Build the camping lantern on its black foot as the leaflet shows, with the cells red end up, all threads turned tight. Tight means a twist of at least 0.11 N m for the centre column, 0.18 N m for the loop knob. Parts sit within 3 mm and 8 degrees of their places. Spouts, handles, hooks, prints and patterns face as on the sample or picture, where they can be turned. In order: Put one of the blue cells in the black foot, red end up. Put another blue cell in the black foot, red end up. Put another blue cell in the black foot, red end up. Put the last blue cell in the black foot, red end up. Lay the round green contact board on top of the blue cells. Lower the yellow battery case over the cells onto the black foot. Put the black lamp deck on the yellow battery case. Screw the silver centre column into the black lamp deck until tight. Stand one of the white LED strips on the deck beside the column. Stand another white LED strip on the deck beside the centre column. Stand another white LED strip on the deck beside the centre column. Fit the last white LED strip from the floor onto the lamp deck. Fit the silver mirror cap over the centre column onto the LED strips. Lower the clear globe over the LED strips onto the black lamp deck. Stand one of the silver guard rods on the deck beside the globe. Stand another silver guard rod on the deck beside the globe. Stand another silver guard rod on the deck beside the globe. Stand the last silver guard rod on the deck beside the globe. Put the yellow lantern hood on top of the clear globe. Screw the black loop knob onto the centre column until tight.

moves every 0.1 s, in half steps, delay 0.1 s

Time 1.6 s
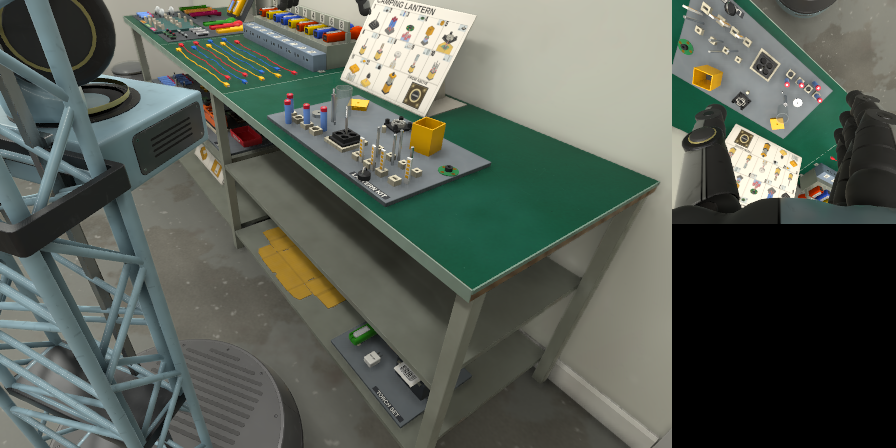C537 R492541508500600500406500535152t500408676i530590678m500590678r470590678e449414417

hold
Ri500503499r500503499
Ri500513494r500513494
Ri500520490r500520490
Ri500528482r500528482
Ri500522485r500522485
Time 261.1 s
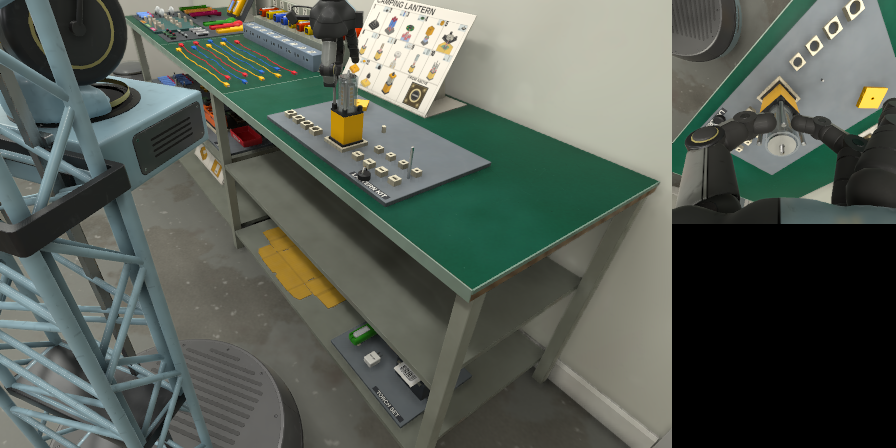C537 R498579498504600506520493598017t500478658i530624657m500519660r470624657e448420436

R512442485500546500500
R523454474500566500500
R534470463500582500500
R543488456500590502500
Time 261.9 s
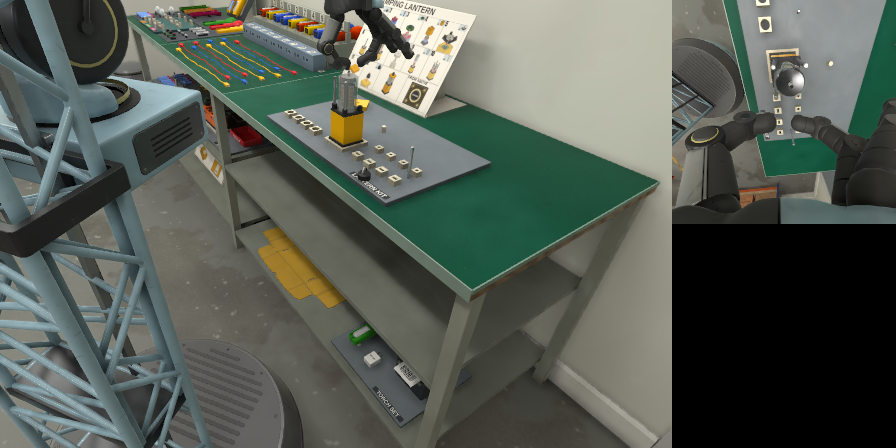C537 R511570483507600501595493532017t500478658i530624657m500519660r470625657e442418436

R557532437500594498500
R559534438500594498500
R557538437500594498500
R557542437500594500500
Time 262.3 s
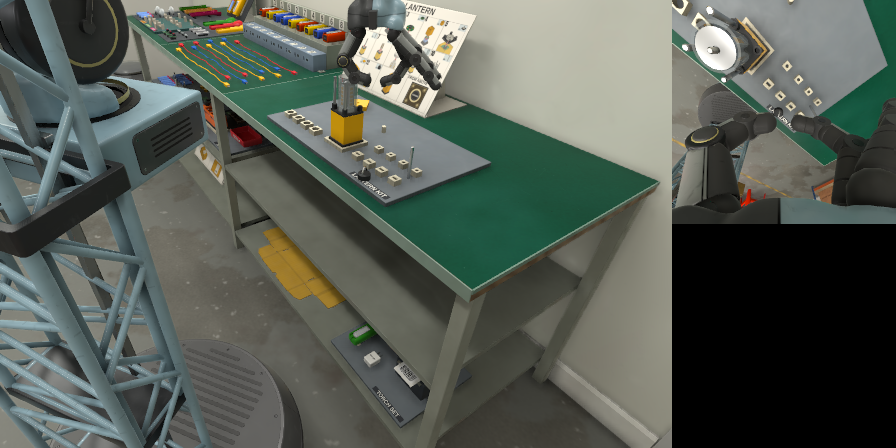C537 R523576470506600497593494465017t500478658i530624657m500519660r470625657e447423444

R554544441500592500500
R552546445500592498500
R547548448498592498500
R541552454498590498500
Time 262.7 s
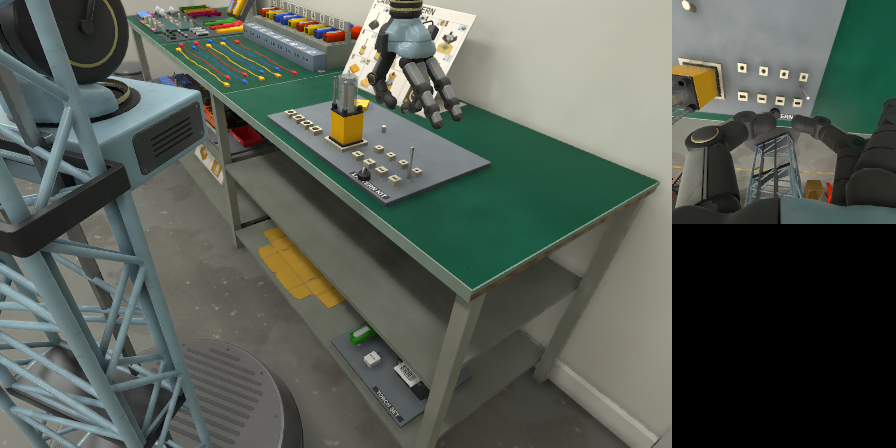C537 R534586458503600495551494414017t500478658i530624657m500519660r470625657e456433454

R532552465500580498500
R520544478500560498500
R509536489500540498500
R502528496500520500500
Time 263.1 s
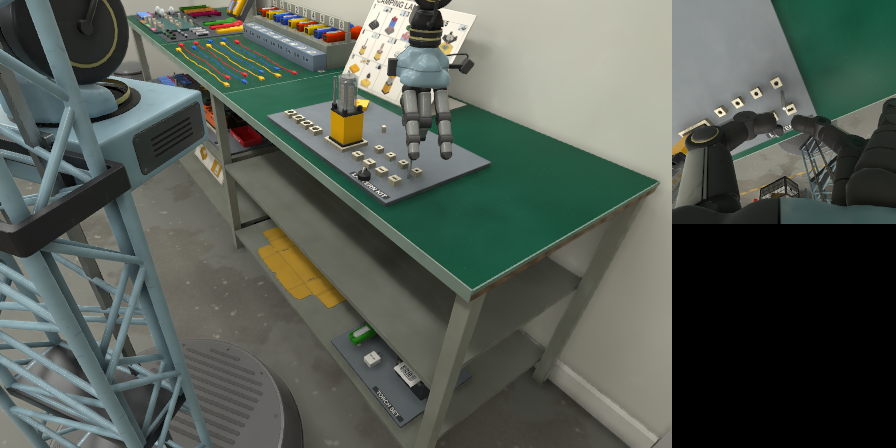C537 R540596452500600494501494400017t500478658i530624657m500519660r470625657e462442461

R500524498
R500522498
R500522500
R500520502
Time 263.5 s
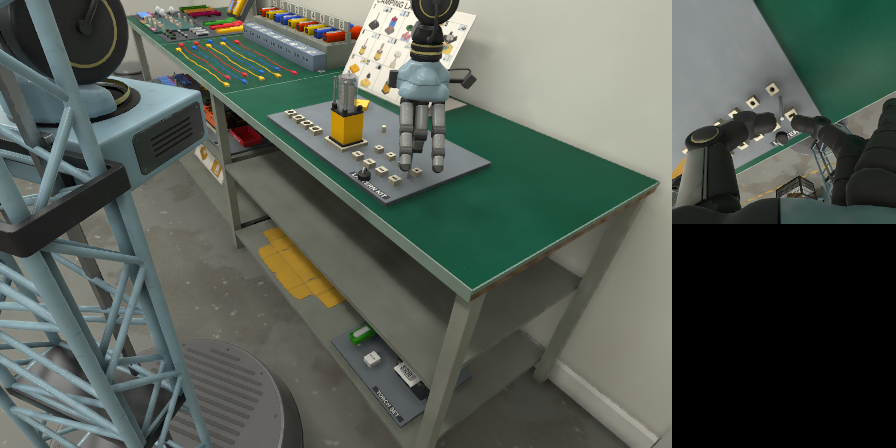C537 R540601452500600494496494400017t500478658i530624657m500519660r470625657e465445462

R500516502
R500508500
hold
hold
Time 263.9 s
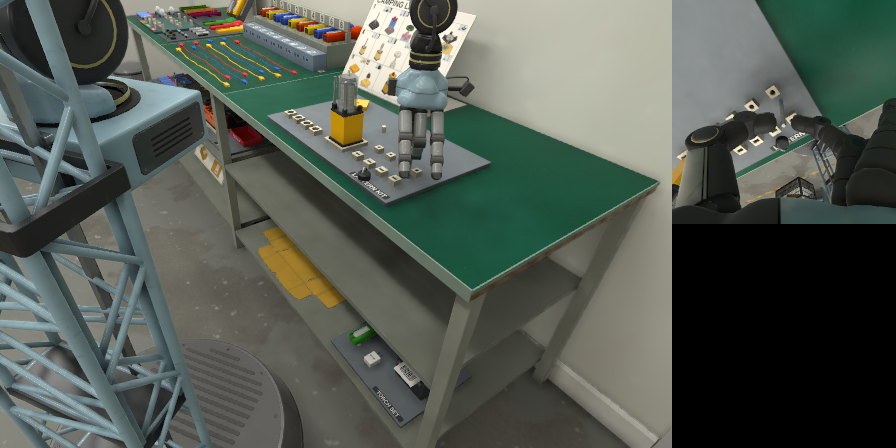C537 R540604452500600494496494400017t500478658i530624657m500519660r470625657e466446463

R500500500t500501500m500499500
Rt500505500m500495500
hold
Rt500505500m500495500
Rt500504500m500495500
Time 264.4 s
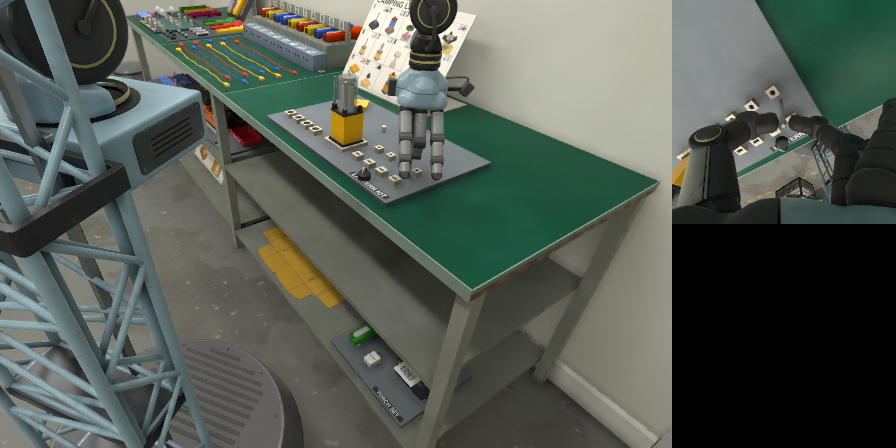C537 R540604452500600494496494400008t500483658i530624657m500515660r470625657e466446463

Rt500504500m500495500
Rt500504500m500495500
Rt500500499m500498499
Rt500502497i500496504m500494496r500495504
R498498500t500504496i500493506m500490493r500493506
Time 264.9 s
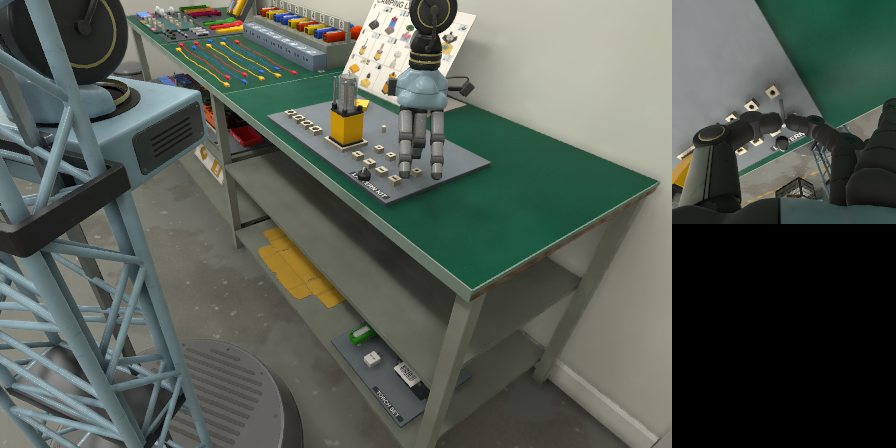C537 R540604452500600494496494400004t500485658i530624657m500512661r470624657e466446463

R498488500t500505496i500493506r500493506
R500474500t500506497i500492506m500490495r500492506
R500468500i500492506r500492506
R500470500498500500500i500492506r500492506
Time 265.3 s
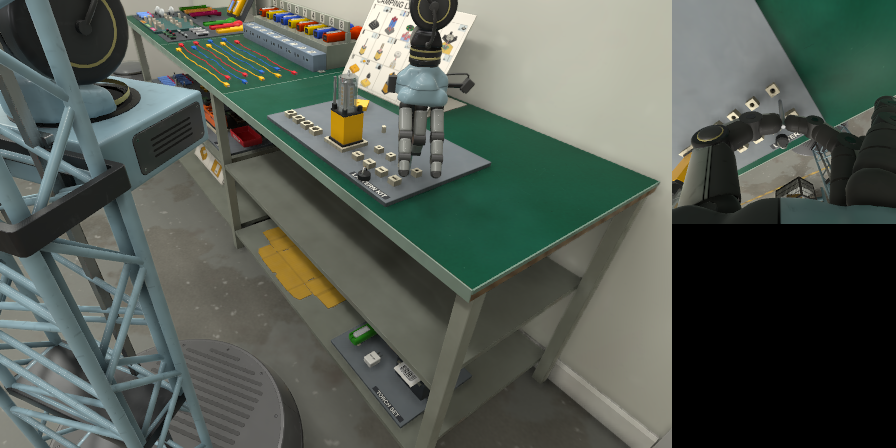C537 R540600452500600494496494400001t500485657i530616664m500510659r470616664e464444462

R498482500i500492505r500492505
Ri500492505r500492505
Ri500493504r500492505
Ri500492504r500492505
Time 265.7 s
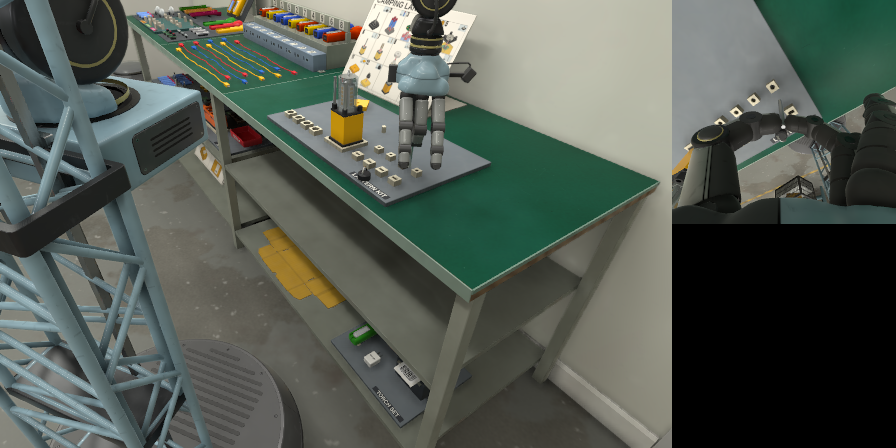C537 R540597452500600493496493400001t500485657i530606671m500510659r470606670e462443462

R500498502r500492504
R497486506i500494503
R493474513500502500500i500494503r500496502
R483458532500504500500r500497501
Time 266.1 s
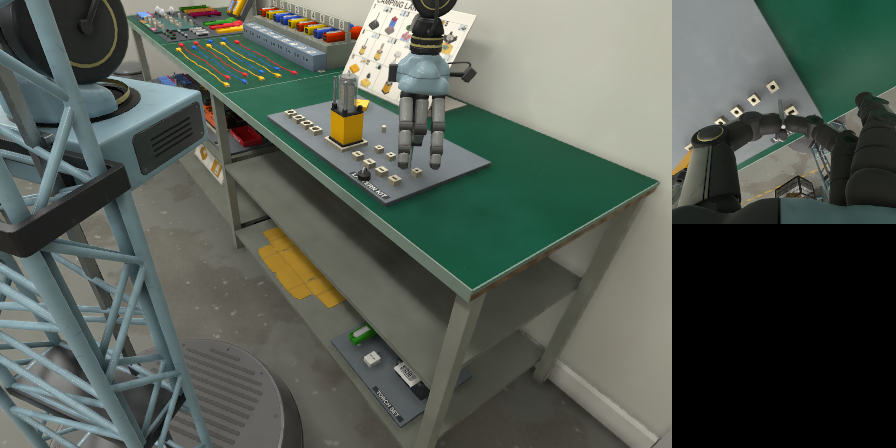C537 R540594453500600493496493400001t500485657i530598675m500510659r470597675e460441462

R475448552500506500500
R466436575500508500500
R457434590498508502500
R452438602498510504500
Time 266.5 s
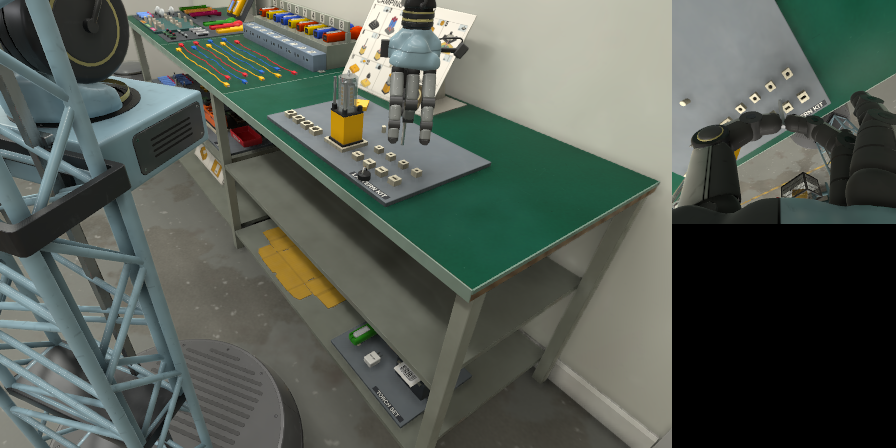C537 R534584464500600493491493401001t500485657i530595676m500510659r470595676e447437464

R447448603498510504500
R446466597500510502500
R445482585500508502500
R453498566500506502500
